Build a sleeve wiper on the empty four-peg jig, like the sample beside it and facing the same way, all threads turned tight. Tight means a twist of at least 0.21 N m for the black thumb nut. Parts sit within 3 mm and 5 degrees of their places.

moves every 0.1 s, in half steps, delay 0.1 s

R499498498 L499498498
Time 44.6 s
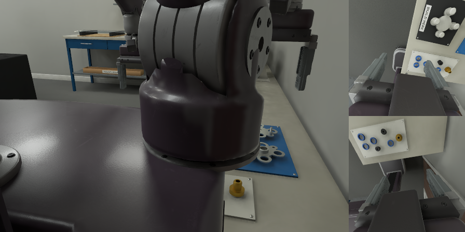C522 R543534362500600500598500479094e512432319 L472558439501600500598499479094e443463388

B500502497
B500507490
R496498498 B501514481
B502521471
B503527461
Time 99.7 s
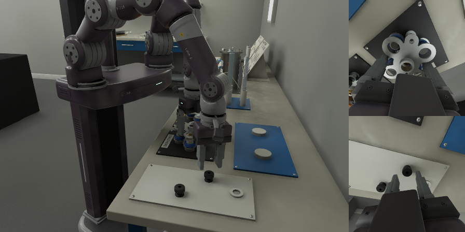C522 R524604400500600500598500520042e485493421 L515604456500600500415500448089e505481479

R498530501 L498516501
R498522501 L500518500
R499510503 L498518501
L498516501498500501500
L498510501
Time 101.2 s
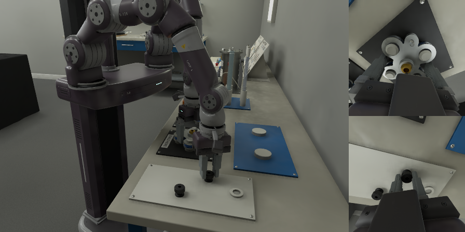C522 R524611400500600500598500520027e487498420 L515610456500600499415500448094e506486476

R500472500 L499472503
R501444504500498500500 L498444501
R498414511500496500500 L498412501
R489416538500480500500 L510406522
R481450580500456500500 L529428562
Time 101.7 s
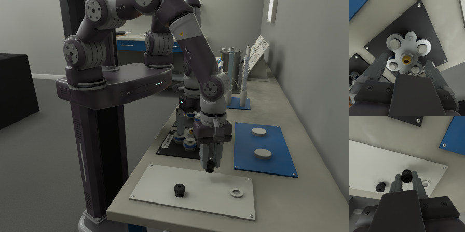C522 R524600401501600500598499521027e484490422 L515599456500600499415499448094e504478482

R475482612501440502500 L548458598
R474494625501434502500 L557482616
R470498625501432502500 L558494622
R469500623501432502500 L558498625
R469502623503432501500 L555500624
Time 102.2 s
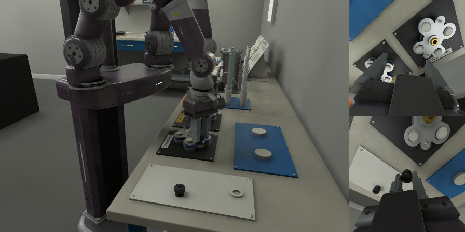C522 R518594428500600499575500566027e480479438 L527589479499600498415499448094e509468501

R469504623503432501500 L555500620
R469506621503434501500 L548500602
R470508615503438501500 L535498575
R476508595503448501500 L518498546
R482506567503462501500 L506498520
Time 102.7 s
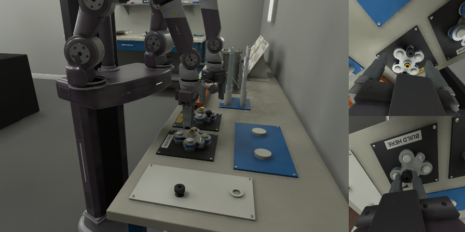C522 R511595459500600499526501597027e477477456 L540589506499600498415499448094e517467516

R488504539503476501500
R494500516
R498500504
hold
hold
